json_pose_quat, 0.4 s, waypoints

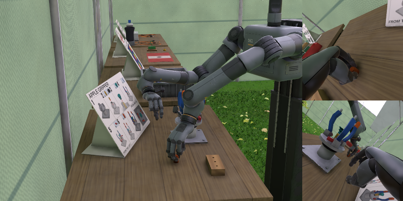R 640 -85 931, 9 49 -86, 15 85 50, 16, tips 16 24 123, 26 69 125, 6 44 75, -13 40 66. L 714 233 876, 1 0 -100, -88 -47 -1, 11, tips 16 -34 123, 25 -62 124, 6 -61 124, -13 -40 63. Base. Camera 1336 1392 1510, -39 -87 -29, -91 42 -2
{"right": {"position": [0.640, -0.085, 0.931], "rotation": [0.026, 0.086, 0.962, 0.259], "gripper": 0.016, "thumb": [0.016, 0.024, 0.123], "index": [0.026, 0.069, 0.125], "middle": [0.006, 0.044, 0.075], "ring": [-0.013, 0.040, 0.066]}, "left": {"position": [0.714, 0.233, 0.876], "rotation": [0.002, -0.857, 0.516, -0.002], "gripper": 0.011, "thumb": [0.016, -0.034, 0.123], "index": [0.025, -0.062, 0.124], "middle": [0.006, -0.061, 0.124], "ring": [-0.013, -0.040, 0.063]}, "base": [0.000, 0.000, 0.000]}

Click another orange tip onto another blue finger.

{"right": {"position": [0.639, -0.085, 0.931]}, "left": {"position": [0.714, 0.232, 0.894], "gripper": 0.001, "thumb": [0.019, -0.055, 0.115], "index": [0.024, -0.050, 0.121], "middle": [0.006, -0.049, 0.119], "ring": [-0.013, -0.040, 0.059]}}
